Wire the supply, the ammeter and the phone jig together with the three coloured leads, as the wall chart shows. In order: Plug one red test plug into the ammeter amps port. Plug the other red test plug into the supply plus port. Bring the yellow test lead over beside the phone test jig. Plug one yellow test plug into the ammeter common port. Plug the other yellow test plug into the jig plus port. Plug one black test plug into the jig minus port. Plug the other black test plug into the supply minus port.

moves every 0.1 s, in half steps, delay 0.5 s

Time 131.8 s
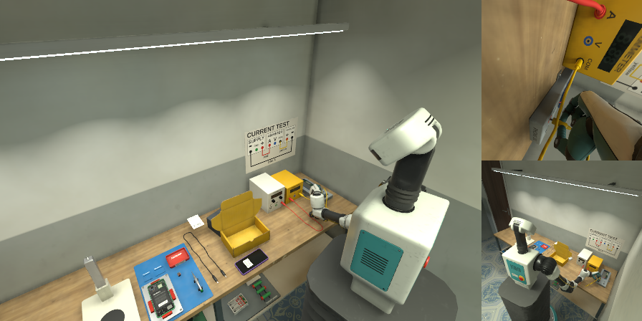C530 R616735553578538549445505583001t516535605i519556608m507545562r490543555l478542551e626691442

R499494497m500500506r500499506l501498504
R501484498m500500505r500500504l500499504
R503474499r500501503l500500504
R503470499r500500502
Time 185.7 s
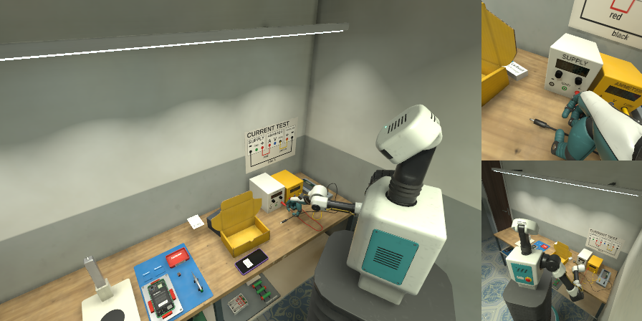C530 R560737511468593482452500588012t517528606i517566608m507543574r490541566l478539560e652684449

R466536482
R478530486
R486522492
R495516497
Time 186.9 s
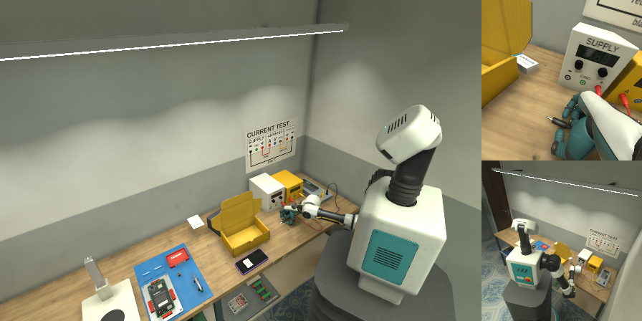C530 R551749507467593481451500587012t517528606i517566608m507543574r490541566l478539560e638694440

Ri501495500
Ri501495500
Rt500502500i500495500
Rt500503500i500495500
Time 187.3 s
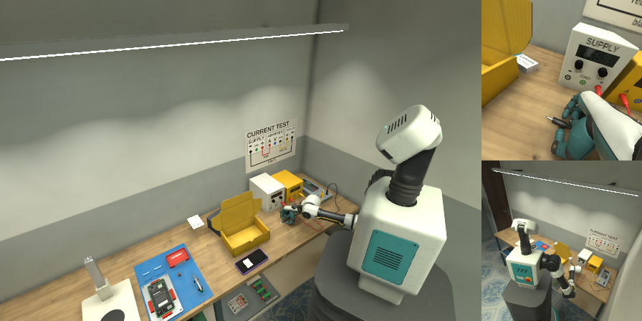C530 R551749507467593481451500587007t517531606i518563608m507543574r490541566l478539560e638694440

Rt500503498i500496498
Rt501510495i502490494m500500497r500500498l501501498
Rt502516490i503485489r500500497
Rt502514493i503487492m500500497l501500497
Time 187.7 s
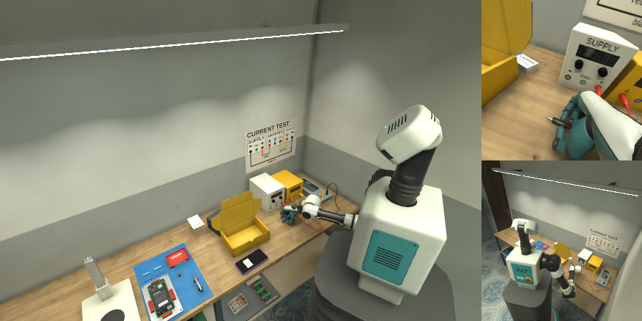C530 R551749507467593481451500587002t518533606i519557608m507543574r490541566l478539560e638694440

Rt501509496i501491496m500500497r500500497l501500497
Rt501508497i501492497m500500497r500500497
Rm500500497r500500497l500500498
Rt501509496i502491496m500500497r500500497l500500498
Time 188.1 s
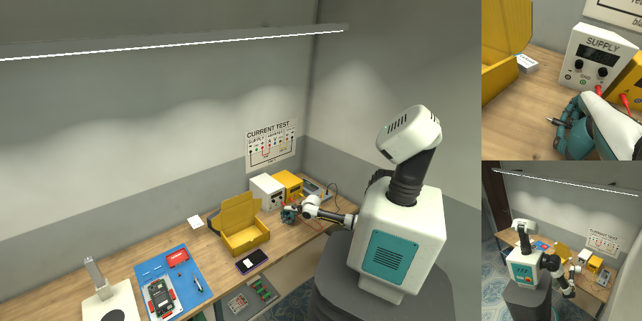C530 R551749507467593481451500587000t518535605i519555607m507543572r490541564l479540558e638694440

R498498499t501512494i502489493m500500497l500500498
R498488499t502514493i503487492m500500497r500501497l500501498
R497476498t501510495i500491494m500500497l500501498
R496460500500504500500t502508496i499493496m500501498r500501498l500501498
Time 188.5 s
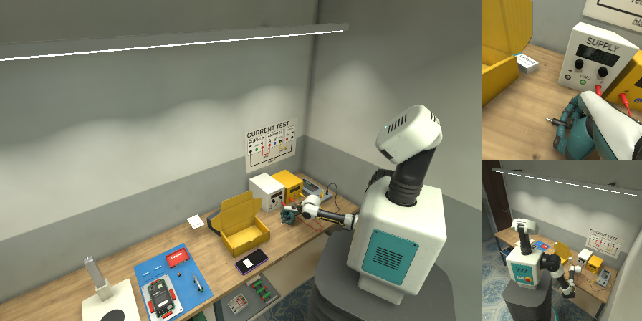C530 R551749507467593481451500587000t517535606i519555607m507543568r490540561l479540555e638694440

R494456499499512502500m500501498r500501499
R490466497498522503500m500501499l500501499
R487482494496530502500
R484492495496536502500r499501499
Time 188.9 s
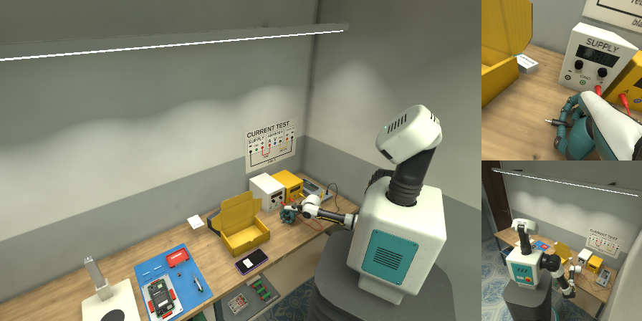C530 R551748507467593481451500587000t517535606i519555607m507543564r490541557l479540552e638693440

R483494497495540504500
R482496499495542504500
R484496500493542503500
R484496500493540503500
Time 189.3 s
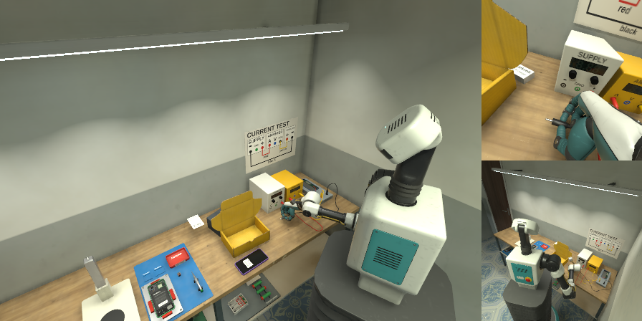C530 R550742507464592484463501593000t517535606i519555607m507545563r490542556l478541551e638694438

R486494501494540506500
R485494502495540504500
R486494503493540503500
R487496506493540503500t502509495i502491495r500501500
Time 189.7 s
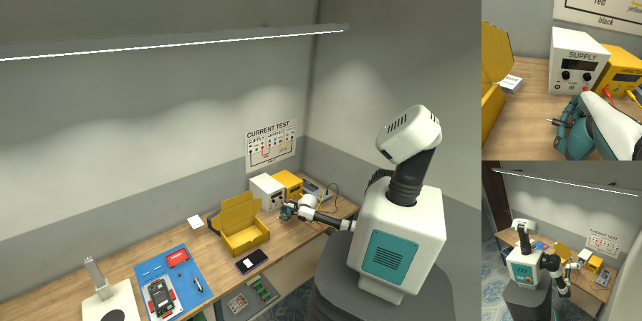C530 R547741507458590492490504599000t517535606i519555607m507545563r490542556l478542551e630698432

R489496507492540505500t502508496i501492496
R488496509492540505500
R489496510492540505500
R489498510492540505500t501509496i502491496
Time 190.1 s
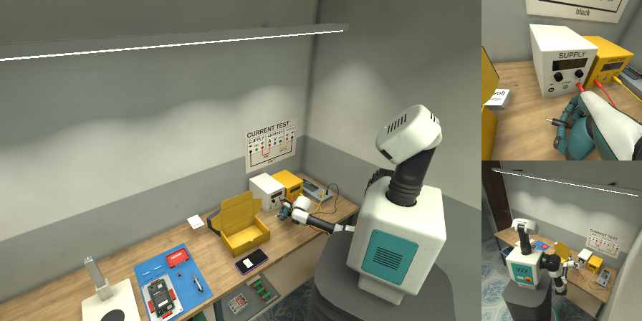C530 R544740508454589500517509598000t517535606i519555607m507545563r490542556l478542551e621700428

R490498513492540505500
R492500514491540504500
R493500515491540504500
R495502516492540502500
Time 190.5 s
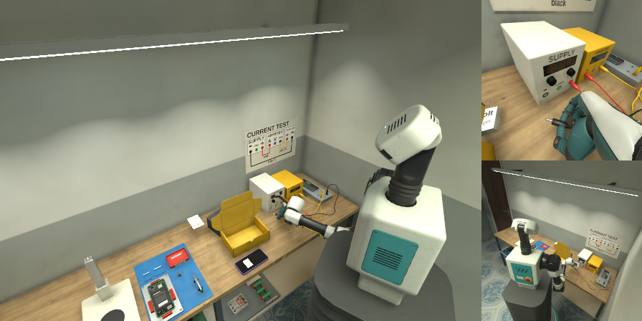C530 R541740510452587508543515589000t517535606i519555608m507545563r490543556l478542551e612700428

R496502514492540502500
R494502513492536502500
R497500510493528503500
R499500506496520502500
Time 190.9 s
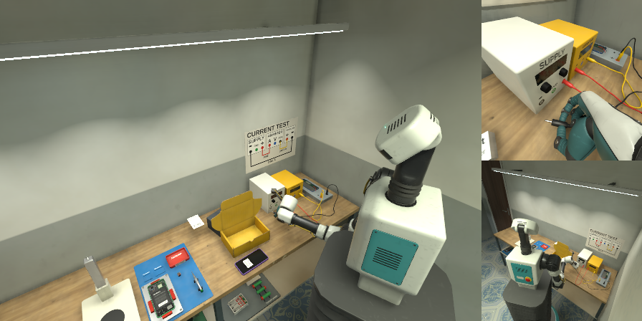C530 R540740513453587516565522573000t516535606i520555608m507545563r490543556l478542551e604699430

R501498503497512501500
hold
R498496499500502500500
hold
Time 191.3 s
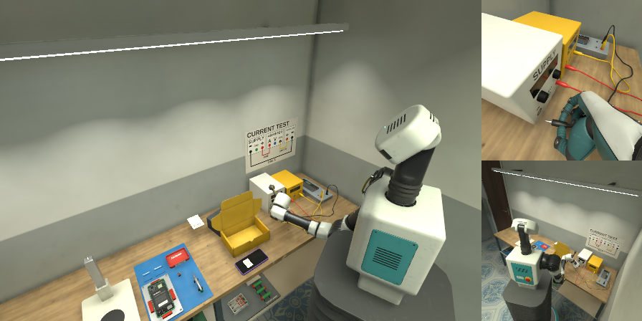C530 R539741517456587523580526554000t516535606i520555608m507545563r490543556l478542551e596696434

hold
hold
hold
R502498497
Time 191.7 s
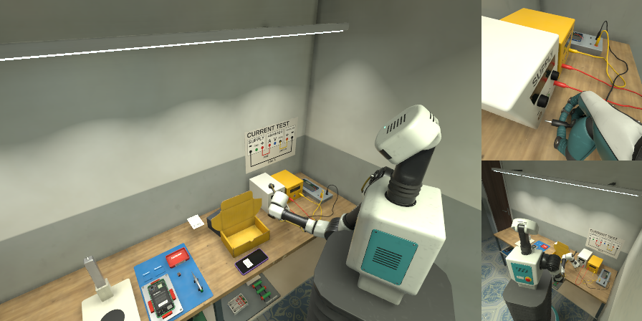C530 R539742517457587524583527549000t516535606i520555608m507545563r490543556l478542551e595695435

hold
hold
R501496498
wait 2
R501496498498502499500
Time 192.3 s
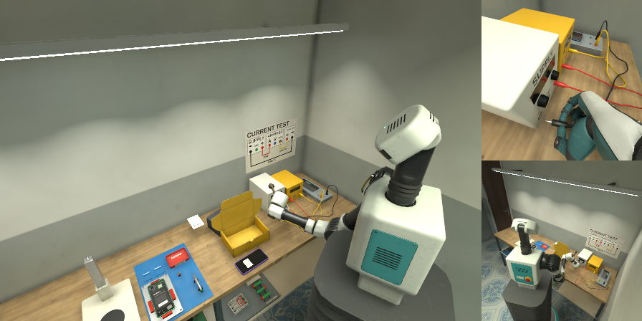C530 R539742517457587524583527549000t516535606i520555608m507545563r490543556l478542551e595696435

R500496500498504499500
R497496501497508498500
R496494502497510498500
R493494503497512498500
R495496504497512498500
R496494502497510498500
R499494502497508498500
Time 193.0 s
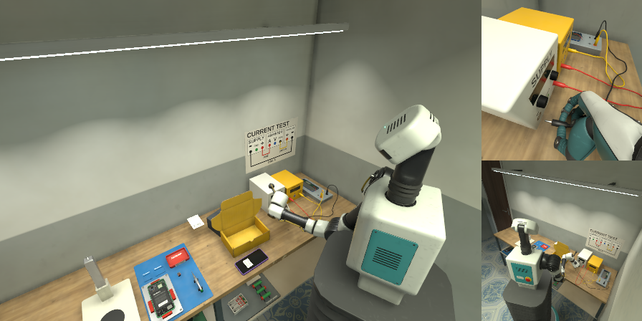C530 R539742517457587524583527548000t516535606i520555608m507545563r490543556l478542551e594695435

R500496500
hold
hold
hold
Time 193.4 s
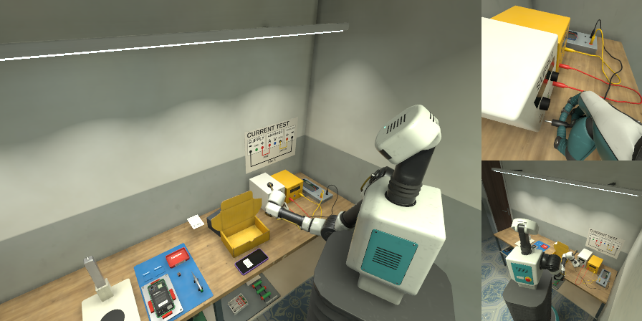C530 R538742519461588525588527540000t516535606i520555608m507545563r490543556l478542551e590693438

R498496499
R497496501
R494496506
R495496509
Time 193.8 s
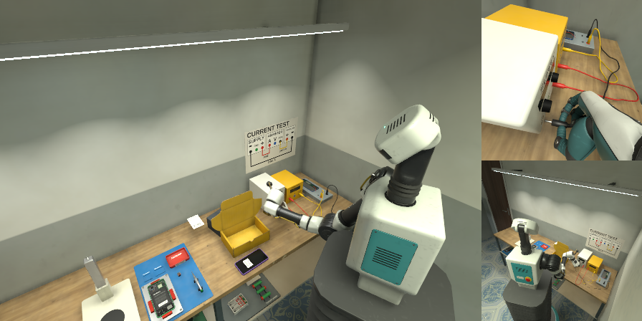C530 R538741519462589525589527537000t516535606i520555608m507545563r490543556l478542551e589692438

R494494510
R494494510
R492494509t503510495i501490494
R492494509t503512494i501488493
Rt503514493i500487492
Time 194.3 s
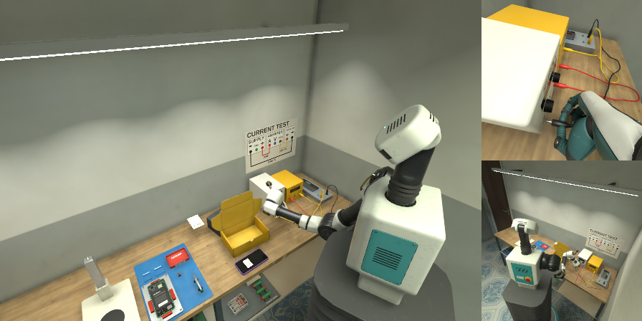C530 R537742520462589525589527537000t516535606i520555608m507545563r490543556l478542551e588692439

Rt503516491i499485490
Rt504518490i502484489
Rt505519489i503482488
hold
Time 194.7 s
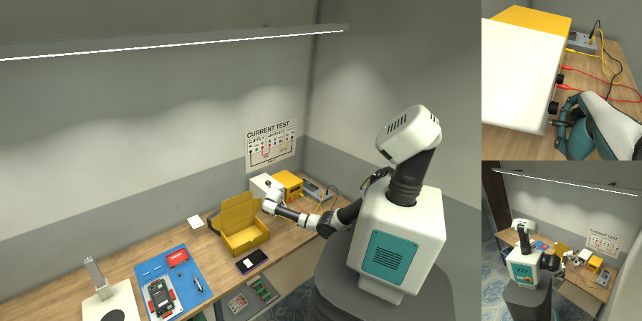C530 R537742522462589525589527537000t516535606i523555608m507545563r490543556l478542551e586690441

R497496501t505517491i503484490m500500501r500500501l500500501
Rt504508496i501494495m500499505r500500503l501498502
Rt503498500i499505499m500499506r500496506l500499504
Rt503494502i499509500m500498508r500497508l501498505
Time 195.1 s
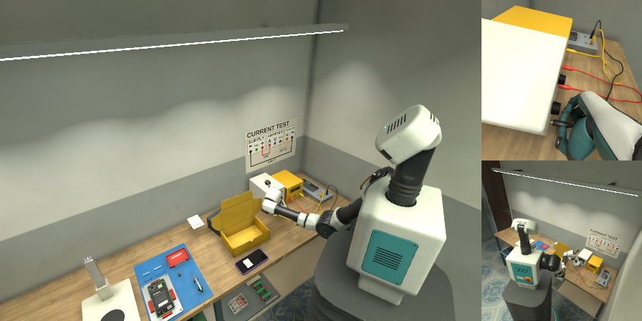C530 R536741522462589525589527537000t515536606i519555608m507545563r490543556l478542551e586690441

Rt503493503i499509501m499500504
Rt501495501m499500502r500501503l500500502
Rt500499499i500502500m500501503r500500502l500500502
Ri500499500
R505496491r500500501
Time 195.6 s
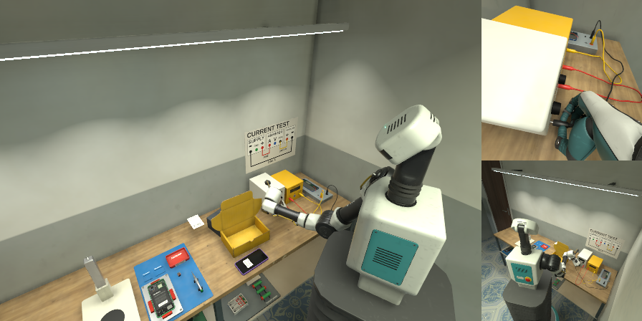C530 R536741522462589525589527537000t515535605i519557607m507544567r490542559l478540553e586690441

R509498482l501500501
R513498475
R512496472
R511498478l500500501
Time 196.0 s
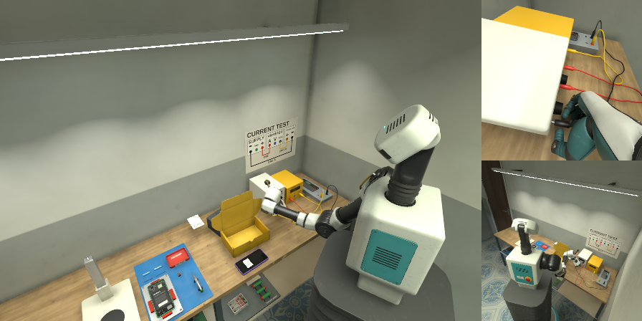C530 R536741523462589525589527537010t518529607i518565608m506543572r490540565l478540557e586690441

R506498487
hold
hold
Rt500501500i500499500
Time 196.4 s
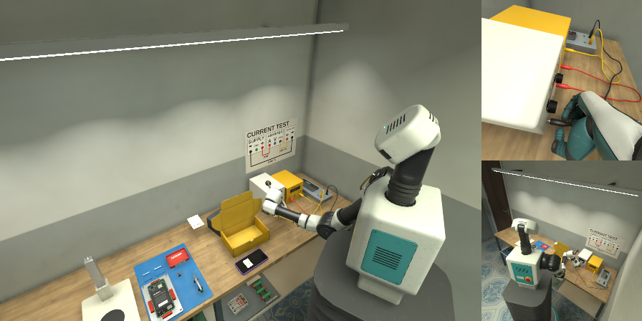C530 R538741520462589525589527537009t518530606i518564608m507544574r490540566l479539559e589692438

Rt500505500i500495500
hold
Ri501495500
Ri501495500
Rt500501500i501495500
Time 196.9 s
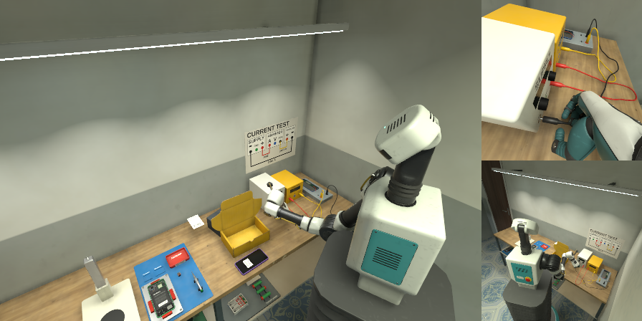C530 R539742518462589525589527537009t518530606i518564608m507544574r490540566l479539560e589693437

Rt500497500i500495500
Ri500495500
Rt500499500i500499500
Rt500507498i501495497m500500499r500500498l500500499
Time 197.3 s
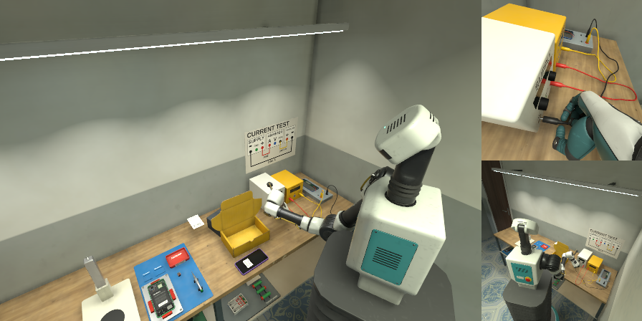C530 R539742518462589525589527537001t518535606i519558608m507544574r490540566l479539560e589693437

Rt501514494i502490492m500500497r500500497l500500497
Rt503519489i504484488r500500497l501500497
Rt502518489i503484488m500500497r500500497
R498496499t503517489m500500497r500500497l501501498
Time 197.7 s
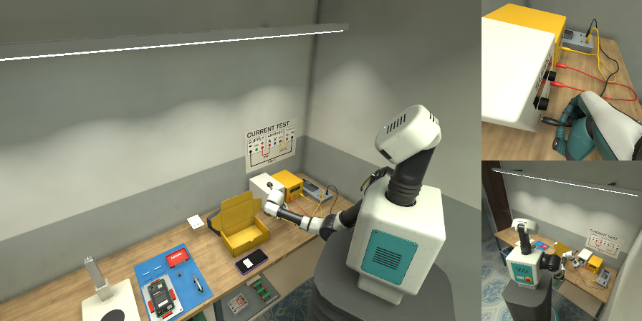C530 R539742518462589525589527537001t517533606i519553609m507544574r490540566l479539560e589693437

R498494503t503518489m500500497r500500497l501501498
R497494505i504483489m500500497r500500497l500500498
R495496509m500500497r500501497l500500498
R491496511
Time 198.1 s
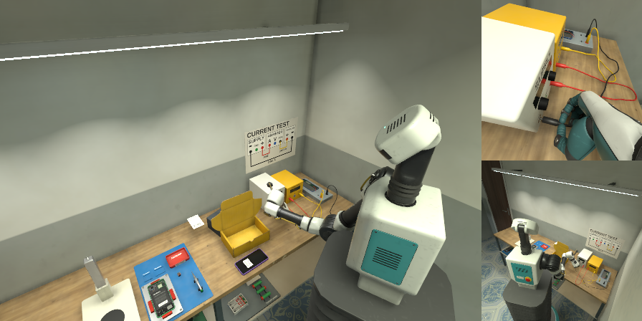C530 R539742518462589525589527537000t517537605i519552607m507544571r490540563l479539557e589693437

R488494516t503519489i504483488m500500497r500501497l500501498
R486492519
R484492523
R482492522t504518488m500501498r500501499l500501499
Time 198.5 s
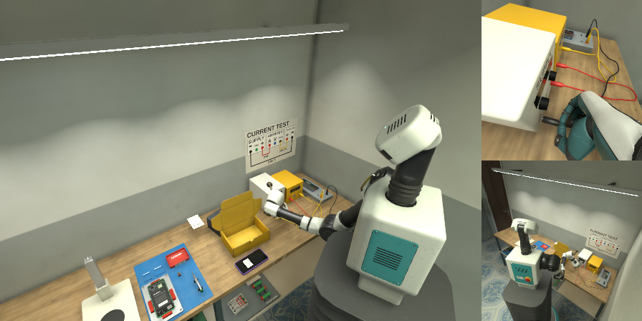C530 R538742518462589525589527537000t517538606i519552607m507544567r490540559l479540554e589693438

hold
hold
R495494504t504517489r499501500
R500496496t503509494i502492494m500500502r500500502l500500501
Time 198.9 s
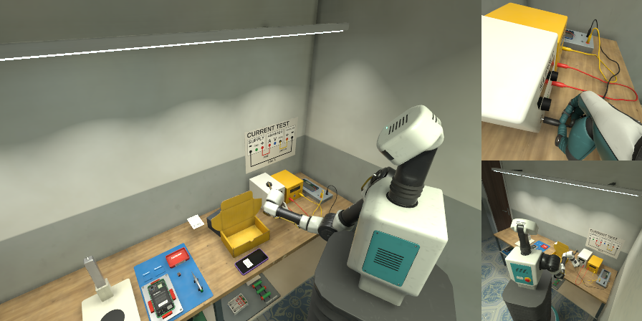C530 R538742519462589525589527537000t516538606i519552607m507544564r490541557l478541552e587692439

R501498494t501495499i499508499m500499504r500499506l500499503
R500496496t500486501i498519500m499499510r500498508l501498504
R503488495t500484502i498519501m499499506l500499503
R507476492t500488501i498513501m500500506r500499504
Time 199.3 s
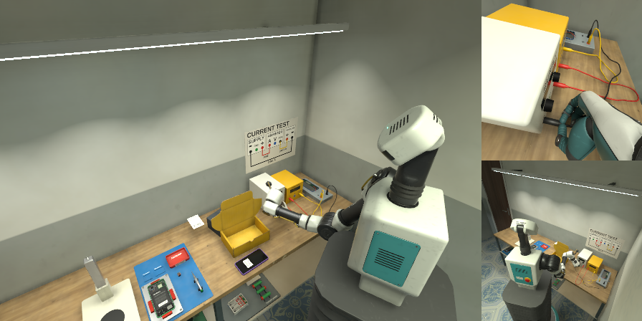C530 R538742519462589525589527537000t516538606i519552607m507545562r490542556l478542551e587692439

R512458491500498500500i499504500m500500504r500500502l500500502
R512448488500492500500t500499500m500500503
R506452483500482500500i500499500
R498462476500472500500l500500502
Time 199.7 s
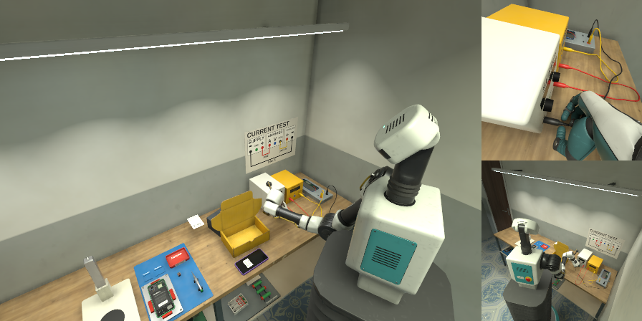C530 R538741519462589525589527537014t516527606i517568607m506543571r490540564l478540555e589692438

R494470471501464498500
R491470469502460497500
R489472468502460497500l501500501
R489472468504460498500l501499501
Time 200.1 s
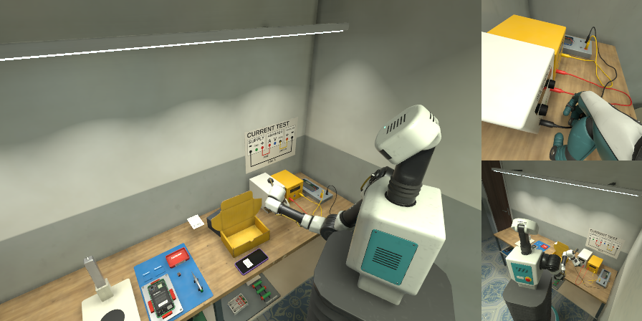C530 R540734518461589524587527540021t517522606i517572608m506543574r490540566l478540557e591693438

R491472469505460496500
R494472468506460494500
R491472469506460494500
R491474469506458494500
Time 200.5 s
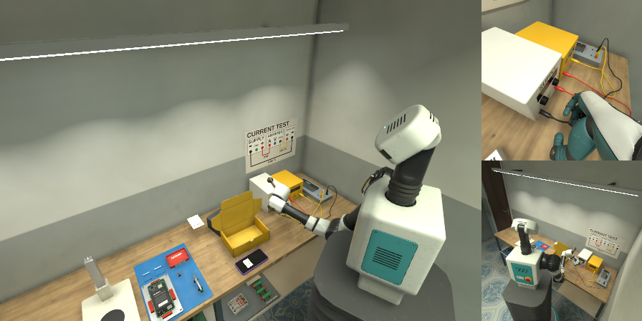C530 R538728511458590513573525563020t516522607i517571608m506543574r490540566l478540559e596696433

R491476469508458495500
R494476471509460494500
R494478471509462494500
R493478473509462494500
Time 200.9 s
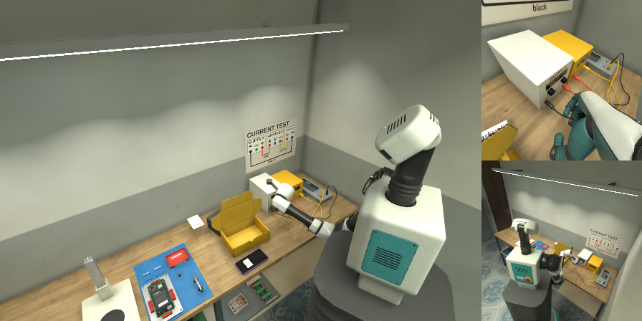C530 R537723505458591504554521582020t516522607i517571608m506543574r490540566l479539560e599698428

R494480471508460491500
R493480473511460490500
R494484475511462490500
R494486475511462490500
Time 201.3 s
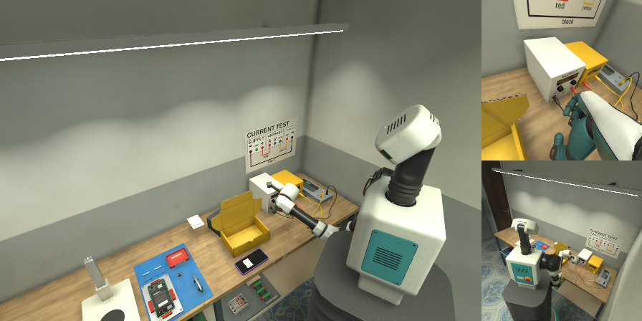C530 R535718499462592498530514594020t516522607i517571608m506543574r490540566l479539560e601699424

R496486476510462492500
R495486478511462490500
R496490479511462490500
R495492481512462488500
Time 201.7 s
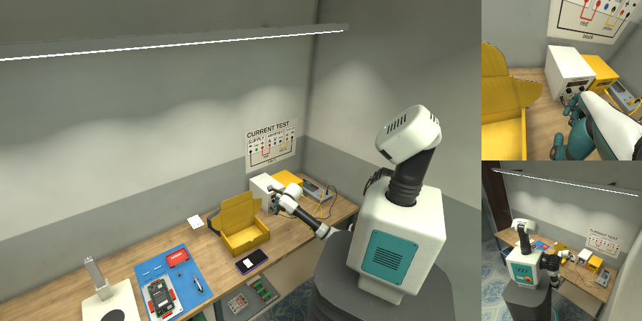C530 R534715494469595495504507600020t516522607i517571608m506543574r490540566l479539560e602700420

R495494481511462490500
R494494482511462490500
R494496482512462488500
R495498485512462488500
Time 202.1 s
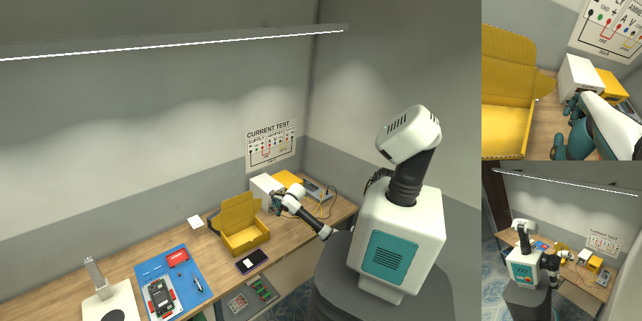C530 R534713490477597495478500598020t516522607i517571608m506543574r490540566l479539560e603700418

R494500487512464488500
R493502489512462488500
R493502489511462490500
R494504491511462490500
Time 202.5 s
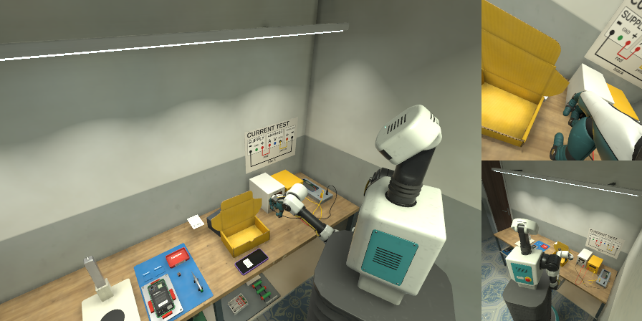C530 R533713487484599497456496590020t516522607i517571608m506543574r490540566l479539560e604701417

R492506493511462490500
R491508495511462490500
R490508497511462490500
R490510497511462490500
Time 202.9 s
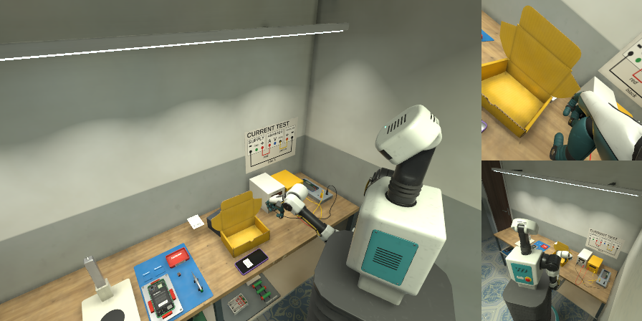C530 R532714485493600503432493573020t516522607i517571608m506543574r490540566l479539560e604701417

R489510498511462490500
R488512500510462492500
R487512502509462494500
R485512502509460494500
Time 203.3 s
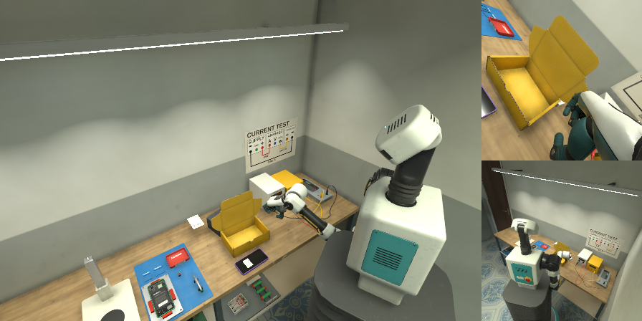C530 R531716484499600509415494552020t516522607i517571608m506543574r490540566l479539560e606701419

R484512504510460495500
R484514504509460496500
R482514506509462496500
R481512507508460498500
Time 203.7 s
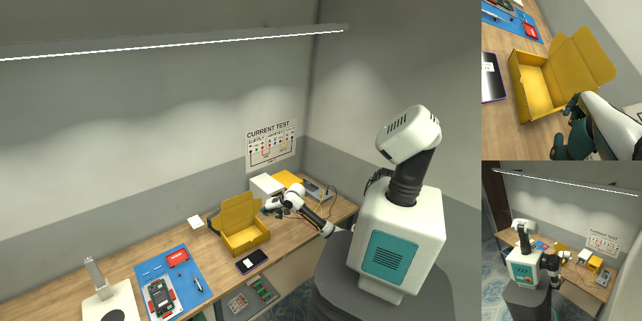C530 R529719485501599516404497528020t516522607i517571608m506543574r490540566l479539560e606700423

R479514508508460498500
R480514509509460501500
R478512510508460502500
R478512510510462503500
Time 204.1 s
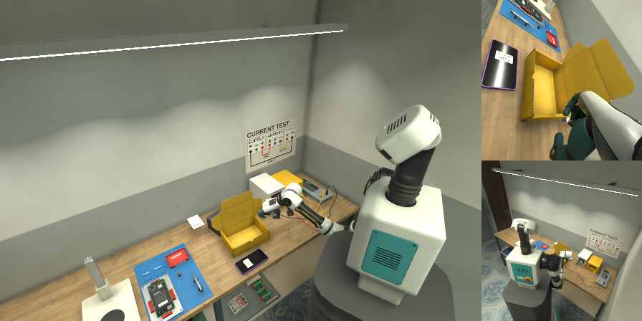C530 R526722486500597523400499500020t516522607i517571608m506543574r490540566l479539560e606699428

R479510508507466504500
R482508506507472504500
R488502504505480503500
R491500499503488502500
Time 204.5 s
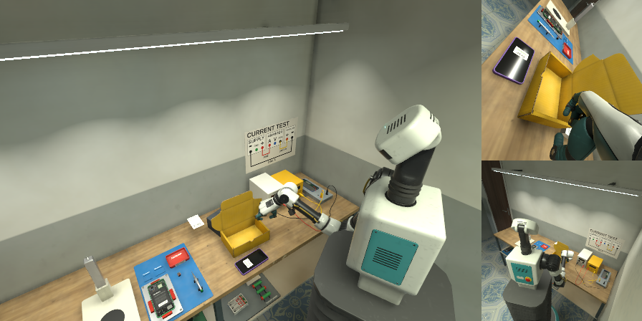C530 R521725489493596528404501473020t516522607i517571608m506543574r490540566l479539560e605698434

R497500498
hold
hold
hold
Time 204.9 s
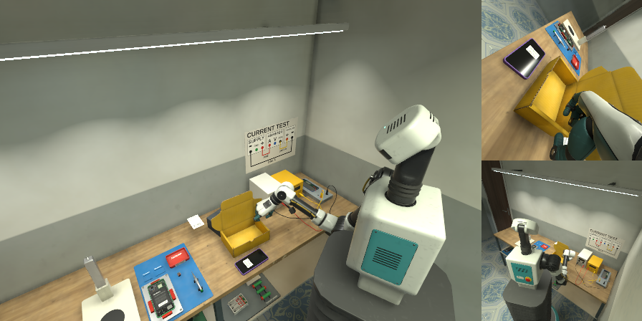C530 R517727491485594530411500454020t516522607i517571608m506543574r490540566l479539560e603696439

R499502497
R499510497
R499524497
R501532498
R501532498
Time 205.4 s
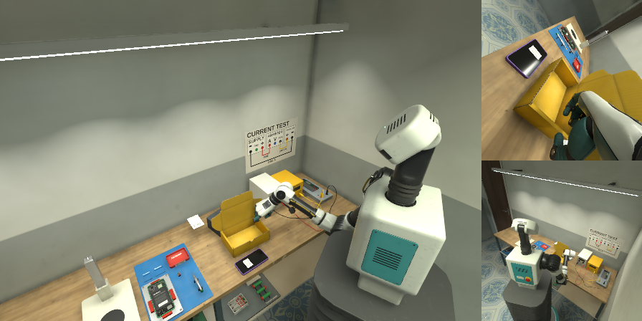C530 R517727491484594530412500452020t516522607i517571608m506543574r490540566l479539560e602696439

R501526498
R499520497
R499514497
R499508497
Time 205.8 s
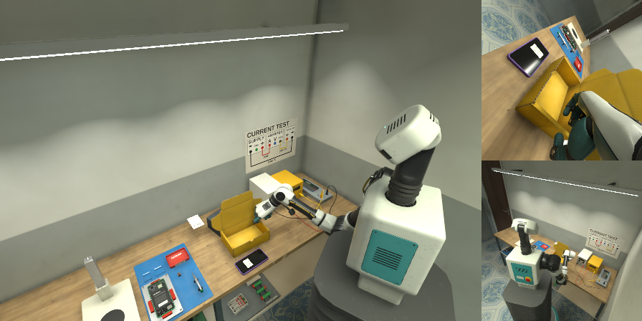C530 R517732491484594530412500452020t516522607i517571608m506543574r490540566l479539560e603696438

hold
hold
hold
Rt501505500i501495500
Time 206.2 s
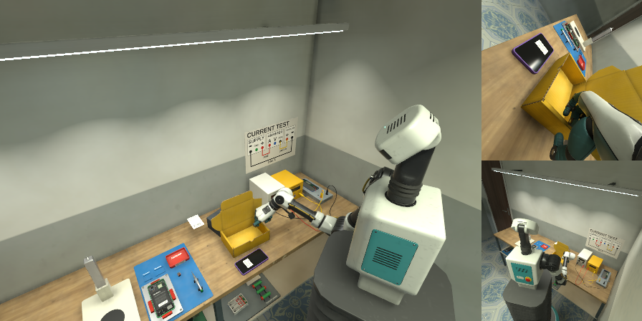C530 R517737491484594530412500452020t516522607i517571608m506543574r490540566l479539560e603696437

hold
Ri501495500
Rt500502500i500495500
Ri500495500
Rt500502500i500495500
Rt500503500i500495500
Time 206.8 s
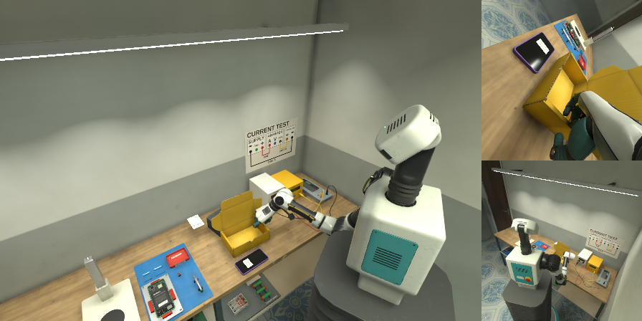C530 R517737491484594530412500452019t517523607i517570608m506543574r490540566l479539560e603697437

Rt501504500i501495500
Rt501504500i501495500
Rt500504500i500499500
Rt500504500
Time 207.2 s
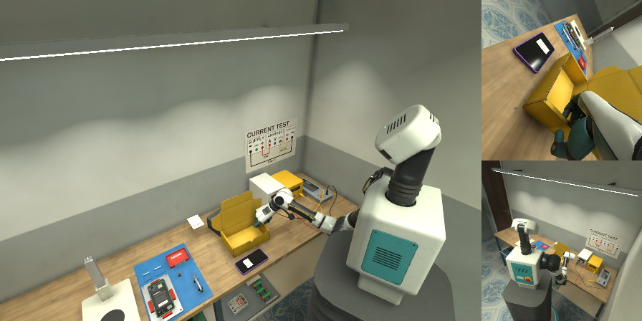C530 R517737491484594530412500452010t517528607i518563608m506543574r490540566l479539560e603697437

hold
Rt500503500
Rt500502498i501495498m500500499r500500499l500500499
Rt501506495i502491495m500500497r500500497l500500497
